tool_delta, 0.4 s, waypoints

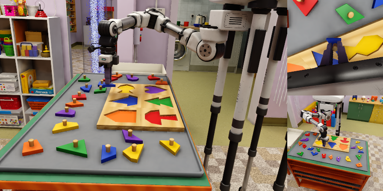R -145 303 1017, 0 100 1, 17 -1 99, 13. Base. Camera 388, 1 34 94, 100 -4 0

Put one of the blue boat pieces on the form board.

R446423510500500546488 B500500500
